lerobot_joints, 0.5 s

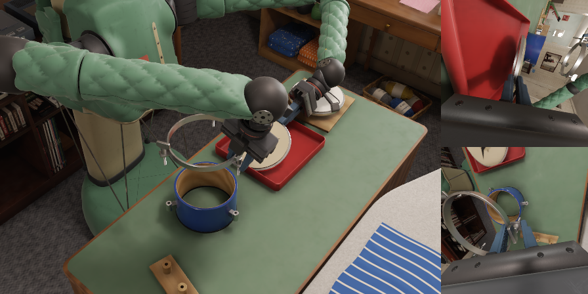R joints -37 141 43 88 -43 98 -56, 753 -331 1113, -26 1 -97, 96 -4 -26, 28. L joints 94 50 -93 114 -31 41 26, 672 9 935, -17 -91 -37, -6 -36 93, 7. Torso joints 451. Base. Camera 1177 -961 1926, -42 56 -71, 79 61 1
{"right_j1.pos": -36.7, "right_j2.pos": 140.6, "right_j3.pos": 43.4, "right_j4.pos": 88.4, "right_j5.pos": -43.3, "right_j6.pos": 98.3, "right_j7.pos": -56.3, "right_grip.pos": 25, "left_j1.pos": 94.1, "left_j2.pos": 49.9, "left_j3.pos": -92.9, "left_j4.pos": 114.1, "left_j5.pos": -30.8, "left_j6.pos": 40.9, "left_j7.pos": 25.5, "left_grip.pos": 6, "t1.pos": 451.0, "forward.pos": 0.0, "left.pos": 0.0, "turn_left.pos": 0.0}

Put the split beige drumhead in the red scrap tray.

{"right_j1.pos": -36.8, "right_j2.pos": 140.8, "right_j3.pos": 43.4, "right_j4.pos": 88.1, "right_j5.pos": -42.9, "right_j6.pos": 98.8, "right_j7.pos": -56.4, "right_grip.pos": 0, "left_j1.pos": 93.7, "left_j2.pos": 49.7, "left_j3.pos": -93.0, "left_j4.pos": 114.1, "left_j5.pos": -30.9, "left_j6.pos": 40.6, "left_j7.pos": 25.4, "left_grip.pos": 18, "t1.pos": 451.1, "forward.pos": 0.0, "left.pos": 0.0, "turn_left.pos": 0.0}
